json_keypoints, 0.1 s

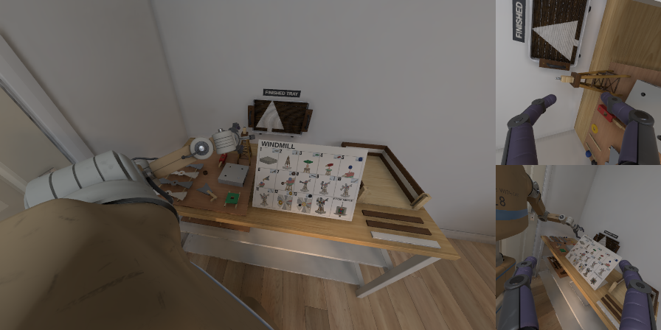R 382 -259 368, 5 100 -7, 95 -2 30, 126, tips 0 -74 146, 0 74 147. L 489 576 231, 71 53 -46, -20 -48 -86, 70, tips 0 44 146, 0 -43 147. Base. Head 48 41. Camera 76 63 635, 50 56 -66, 74 -67 0
{"right": {"points": [376.5, -379.0, 376.0, 312.4, -257.6, 345.9, 452.0, -261.3, 389.1], "thumb": [0.0, -74.4, 146.1], "index": [0.0, 73.6, 146.7]}, "left": {"points": [403.0, 512.2, 286.3, 479.8, 554.3, 192.7, 497.4, 597.3, 269.8], "thumb": [0.0, 43.8, 146.2], "index": [0.0, -42.9, 146.6]}, "base": [0.0, 0.0, 0.000], "head": [0.837, 0.715]}

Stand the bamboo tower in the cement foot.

{"right": {"points": [376.8, -379.0, 375.9, 312.7, -257.6, 346.0, 452.3, -261.3, 388.9]}, "left": {"points": [409.1, 515.3, 292.3, 496.5, 545.6, 203.6, 490.2, 610.8, 265.4], "thumb": [0.0, 43.4, 146.3], "index": [0.0, -42.3, 146.5]}, "base": [-0.3, 0.1, 0.000]}
